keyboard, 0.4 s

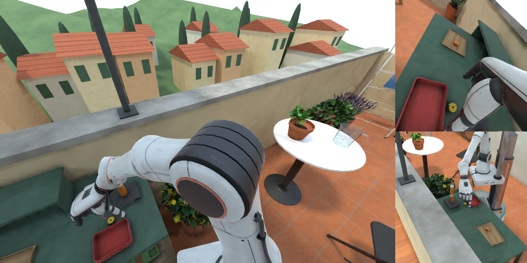R -391 650 245, 1 100 0, -98 1 -19, 99, tips 21 -16 175, 22 148 176, 9 61 106, -14 58 92, -31 57 83. Base. Camera 1486, 0 62 78, 100 0 0

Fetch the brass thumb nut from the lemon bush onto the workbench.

> d1 e9 x23 thumb 1 18 1 index 0 -13 2 little 0 -2 1
